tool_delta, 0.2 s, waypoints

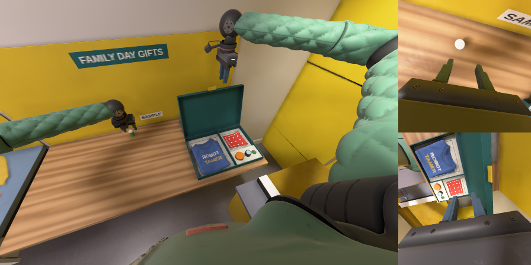R 119 312 631, 0 100 0, -31 0 95, 30. L -436 617 574, -7 97 23, 95 0 31, 52. Base. Head -18 48. Camera 723, 0 75 66, 100 0 0

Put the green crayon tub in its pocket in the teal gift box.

R500500500500500500501 L517488517500500499500 B500500500
